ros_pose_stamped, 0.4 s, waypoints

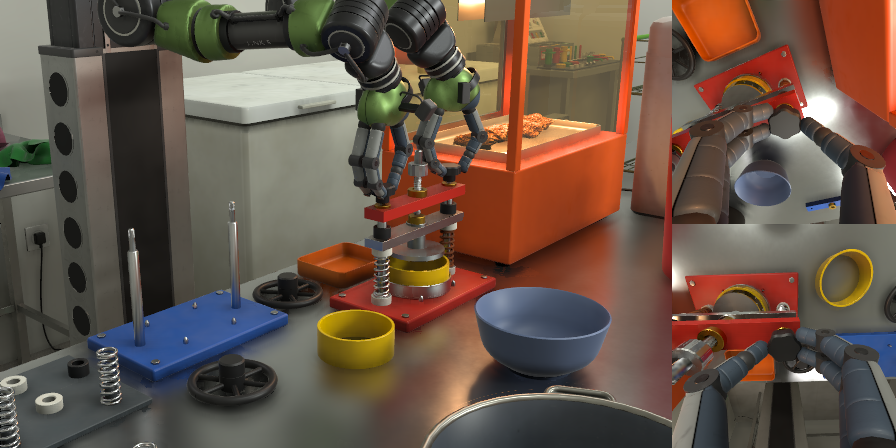R 571 -28 200, 0 -1 -100, 6 -100 1, 27, tips 0 -24 144, 12 20 146, -12 21 146. L 570 142 200, 0 -1 -100, 45 90 -1, 27, tips 0 25 144, 12 -19 146, -12 -20 146. Base. Camera 1282 -932 488, -63 72 -29, 75 66 0
right_pose: {position: {x: 0.5706, y: -0.0275, z: 0.2005}, orientation: {x: 0.999, y: 0.032, z: 0.001, w: 0.006}}
right_gripper: {position: 0.0273}
right_thumb: {thumb_x: 0.0000, thumb_y: -0.0239, thumb_z: 0.1443}
right_index: {index_x: 0.0115, index_y: 0.0204, index_z: 0.1463}
right_middle: {middle_x: -0.0115, middle_y: 0.0206, middle_z: 0.1460}
left_pose: {position: {x: 0.5699, y: 0.1417, z: 0.1995}, orientation: {x: 0.229, y: 0.973, z: -0.005, w: 0.002}}
left_gripper: {position: 0.0273}
left_thumb: {thumb_x: 0.0000, thumb_y: 0.0247, thumb_z: 0.1443}
left_index: {index_x: 0.0115, index_y: -0.0195, index_z: 0.1460}
left_middle: {middle_x: -0.0115, middle_y: -0.0198, middle_z: 0.1458}
base: {forward: 0.0000, left: 0.0000, turn_left: 0.000}

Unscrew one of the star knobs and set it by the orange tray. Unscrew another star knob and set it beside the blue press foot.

right_pose: {position: {x: 0.5698, y: -0.0269, z: 0.2015}, orientation: {x: 0.942, y: 0.336, z: 0.000, w: -0.001}}
right_gripper: {position: 0.0263}
right_thumb: {thumb_x: 0.0000, thumb_y: -0.0249, thumb_z: 0.1443}
right_index: {index_x: 0.0115, index_y: 0.0214, index_z: 0.1463}
right_middle: {middle_x: -0.0115, middle_y: 0.0217, middle_z: 0.1461}
left_pose: {position: {x: 0.5694, y: 0.1425, z: 0.1997}, orientation: {x: -0.079, y: 0.997, z: -0.003, w: 0.000}}
left_gripper: {position: 0.0266}
left_thumb: {thumb_x: 0.0000, thumb_y: 0.0256, thumb_z: 0.1443}
left_index: {index_x: 0.0115, index_y: -0.0208, index_z: 0.1461}
left_middle: {middle_x: -0.0115, middle_y: -0.0211, middle_z: 0.1459}
base: {forward: 0.0000, left: -0.0001, turn_left: 0.000}
